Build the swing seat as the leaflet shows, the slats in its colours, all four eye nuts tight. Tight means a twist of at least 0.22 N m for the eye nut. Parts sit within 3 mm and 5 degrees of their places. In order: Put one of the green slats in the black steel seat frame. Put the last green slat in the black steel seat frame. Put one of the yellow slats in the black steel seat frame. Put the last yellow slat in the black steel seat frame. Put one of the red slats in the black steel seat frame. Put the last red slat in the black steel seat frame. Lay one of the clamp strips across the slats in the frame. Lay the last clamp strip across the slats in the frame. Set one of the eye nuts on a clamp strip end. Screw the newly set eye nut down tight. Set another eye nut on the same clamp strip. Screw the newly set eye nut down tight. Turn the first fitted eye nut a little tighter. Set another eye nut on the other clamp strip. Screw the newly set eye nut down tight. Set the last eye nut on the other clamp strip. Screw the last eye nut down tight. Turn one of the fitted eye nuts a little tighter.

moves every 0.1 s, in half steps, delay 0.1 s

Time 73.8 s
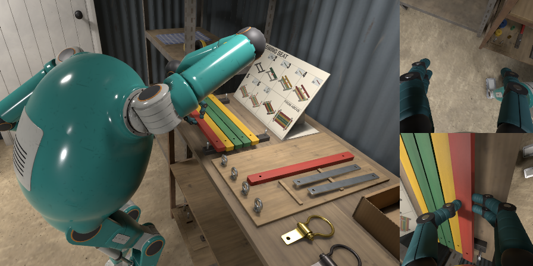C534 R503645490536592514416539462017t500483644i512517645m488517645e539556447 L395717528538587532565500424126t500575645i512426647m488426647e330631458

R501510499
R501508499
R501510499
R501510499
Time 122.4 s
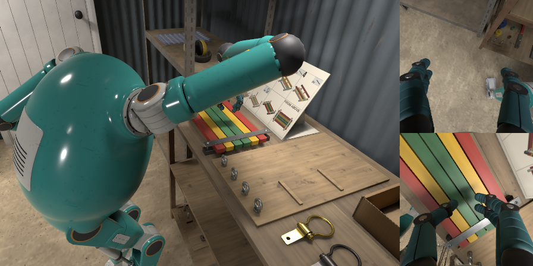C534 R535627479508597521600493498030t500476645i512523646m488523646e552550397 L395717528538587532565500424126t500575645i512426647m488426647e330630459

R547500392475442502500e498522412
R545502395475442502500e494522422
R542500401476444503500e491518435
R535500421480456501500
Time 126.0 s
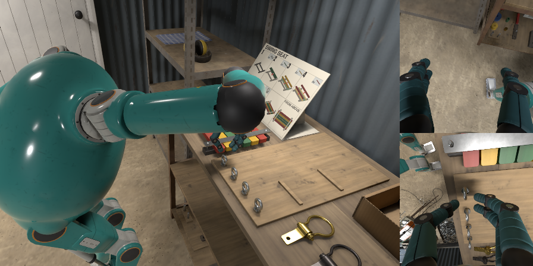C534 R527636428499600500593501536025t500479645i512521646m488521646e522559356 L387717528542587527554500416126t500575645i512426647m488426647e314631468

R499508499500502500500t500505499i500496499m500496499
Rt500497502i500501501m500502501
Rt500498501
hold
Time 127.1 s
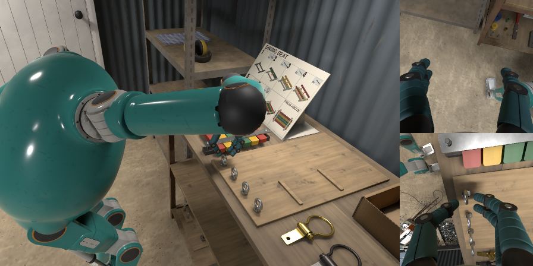C534 R526640428499600500594501535026t500478645i512521647m488521647e523560356 L387717528542587527554500416126t500575645i512426647m488426647e314631468

R500530500
R499528501
R499524501
R500516500
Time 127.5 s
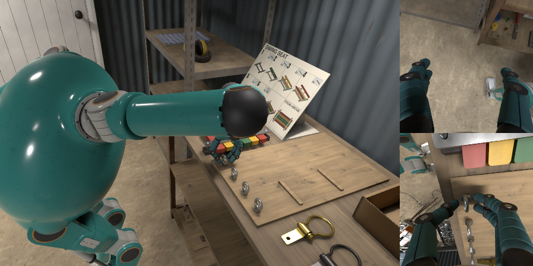C534 R526647429499600500593501536026t500478645i512521647m488521647e524562358 L387717528542587527554500416126t500575645i512426647m488426647e314631468

hold
hold
hold
Rt500505500i500495500m500495500
hold
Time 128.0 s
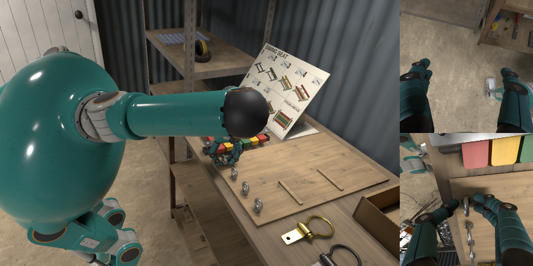C534 R526648428499600500593501536026t500478645i512521647m488521647e524562358 L387717528542587527554500416126t500575645i512426647m488426647e314631468

Rt500505500i500494500m500495500
Rt500505500i500494500m500495500
Rt500505500i500494500m500495500
Rt500505500i500494500m500495500
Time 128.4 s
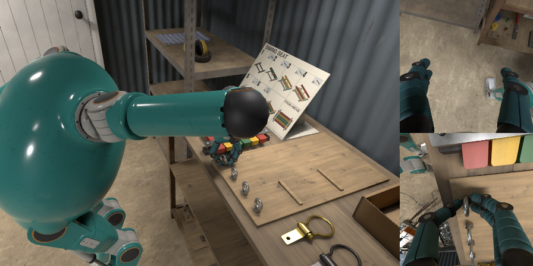C534 R526648429499600500593501536012t500485645i512514647m488514647e524562358 L387717528542587527554500416126t500575645i512426647m488426647e314631468

Rt500501500i500494500m500495500
Rt500499500i500497500m500494500
Rt500505498i500496498m500497498
Rt500513495i500492496m500493496
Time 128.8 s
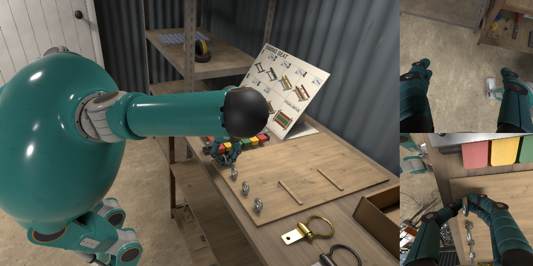C534 R526648429499600500593501536006t500486646i512509647m488510647e524562358 L387717528542587527554500416126t500575645i512426647m488426647e314631468

Rt500519491i500487493m500488493
Rt500518491i500486493m500487494
R500498500i500485493m500486494
R500494500e497492500
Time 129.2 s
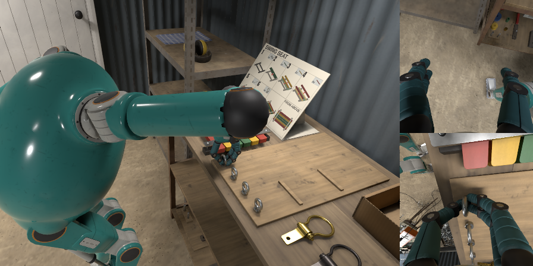C534 R526648428499600500593501536002t500490644i512509647m488509646e524562358 L387717528542587527554500416126t500575645i512426647m488426647e314631468

R501488501e496488496
R500480500t500516492
R500468500
R500460500
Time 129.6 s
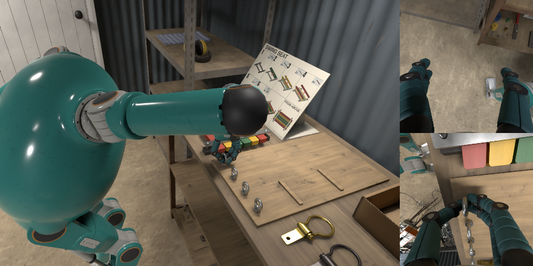C534 R526644428499600500593501536002t500490644i512509647m488509646e523560357 L388717528542587527554500416126t500575645i512426647m488426647e314631468

R495450512
R486442531501500501500
R474448560
R459468589500500500500t500513494i500486493m500488494e521464588
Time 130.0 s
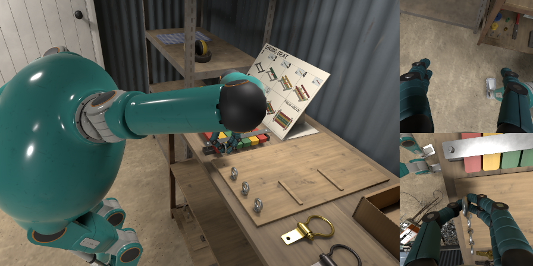C534 R524633433499600501593501536002t500490644i512509647m488509646e523557361 L387717528542587527554500416126t500575645i512426647m488426647e314631468

R448482609t500510496i500489495m500490496
R447486614
R446488612501502501500
R444488611t500513494i500487494m500489495e496482619
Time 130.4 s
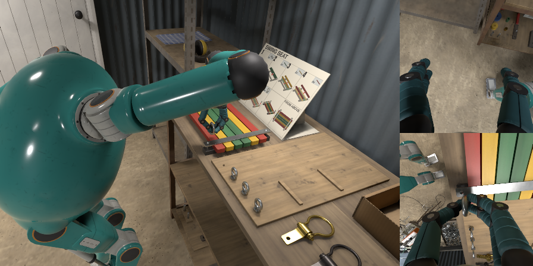C534 R513629456499600500593501535002t500489645i512509647m488509646e527551387 L387717528542587527554500416126t500575645i512426647m488426647e314631468

R446490612t500511495i500489495m500490496e485482623
R446490612m500491496e479490617
R446492612t500512495i500488495m500490496e471498616
R447496611t500514494i500487494m500489495e466504611
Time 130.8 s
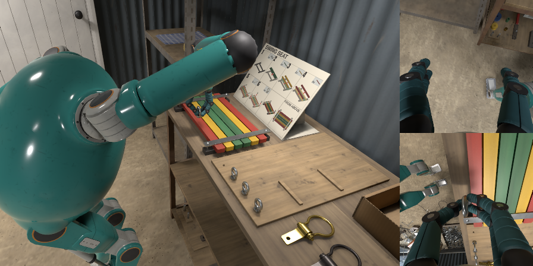C534 R501627480499600500594501535002t500489645i512509647m488509646e523549414 L387717528542587527554500416126t500575645i512426647m488426647e314631468

R447496611503502500500t500515493i500486493m500488494e458510607
R447498608t500516492i500484492m500486493e452516602
R446500609e444520600
R447500611500500500500e434526599
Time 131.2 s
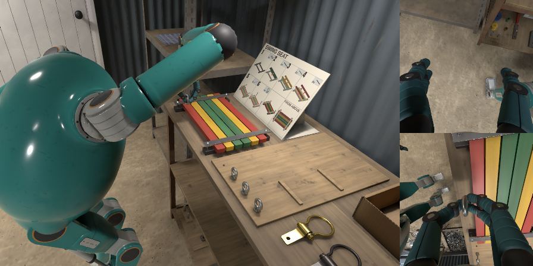C534 R489627504499600500594501534002t500490645i512509647m488509646e512552437 L388717528542587527554500416126t500575645i512426647m488426647e314631468

R451504603e432532589
R458512586e435532573
R471524560
R489538528503502500500
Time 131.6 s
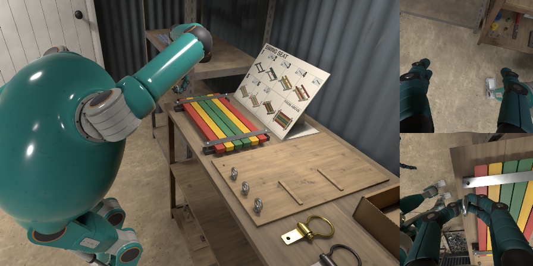C534 R479629525499600500594501534002t500490645i512509647m488509646e498559454 L387717528542587527554500416126t500575645i512426647m488426647e314631468

R499536507
R503518500
hold
hold
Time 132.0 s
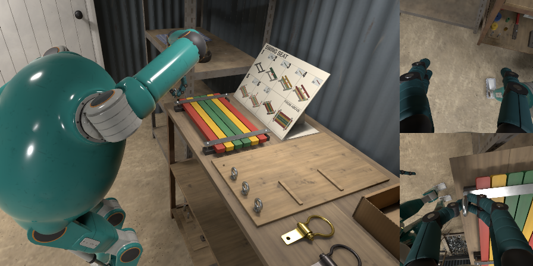C534 R478634527499600501594501533002t500490645i512509647m488509646e498562455 L388717528542587527554500416126t500575645i512426647m488426647e314631468

R500500500
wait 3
R503502500
R506506500499500499500
R507508501
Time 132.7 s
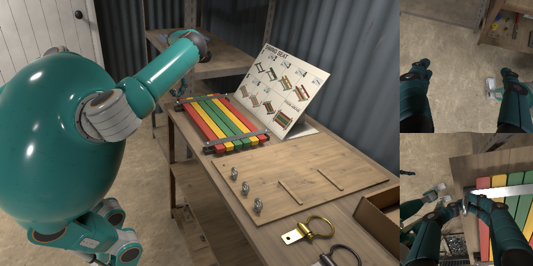C534 R479635527499600500594501533002t500490645i512509647m488509646e498562455 L387717528542587527554500416126t500575645i512426647m488426647e314631468

R507508501
R507508501
R506508500497500500500
R503510500
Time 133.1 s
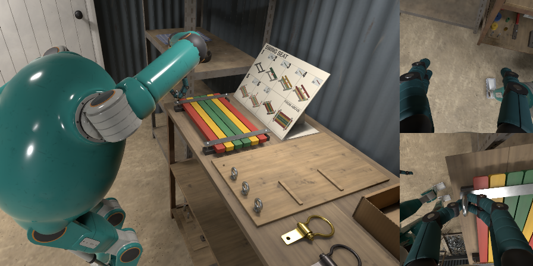C534 R480637527499600499594501533002t500490645i512509647m488509646e498564456 L388717528542587527554500416126t500575645i512426647m488426647e314631468

R499510501
R500510500
R500510500
R500510500
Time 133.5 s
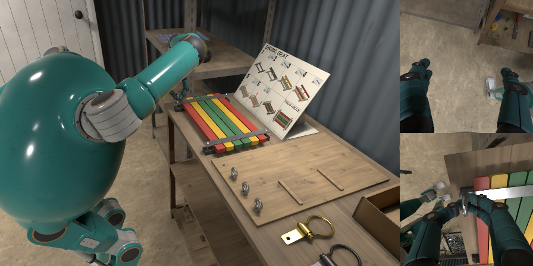C534 R480639527499600499594501533002t500490645i512509647m488509646e498565456 L387717528542587527554500416126t500575645i512426647m488426647e314631468

R500508500
R500500500
hold
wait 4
R500502500501546499500
